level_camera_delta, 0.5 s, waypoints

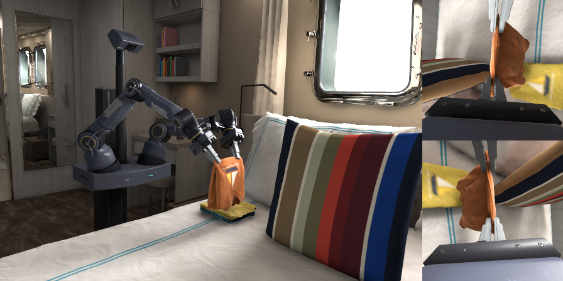R 33 279 1250, 64 75 -18, 57 -62 -54, 6. L 119 278 1342, 22 74 -63, -57 62 54, 7. Base. Camera 548, 1 15 99, 100 -3 0

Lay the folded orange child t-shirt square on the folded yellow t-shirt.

R619518497484500483494 L619519497484499483498 B500500500
